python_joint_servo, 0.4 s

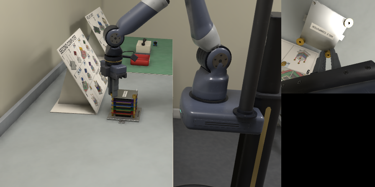R joints -19 32 97 0 51 -25, 447 131 109, 0 0 -100, -69 72 0, 15. Torso joints 537. Base. Camera 263 1322 605, 6 -92 -38, -100 -8 4
arm.servo_j([-0.327, 0.555, 1.696, -0.003, 0.892, -0.440])
arm.gripper.move(0.015)
torso.move(0.537)
base.move(0.000, 0.000, 0.000)

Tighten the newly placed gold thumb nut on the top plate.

arm.servo_j([-0.326, 0.557, 1.689, 0.000, 0.899, 0.522])
arm.gripper.move(0.008)
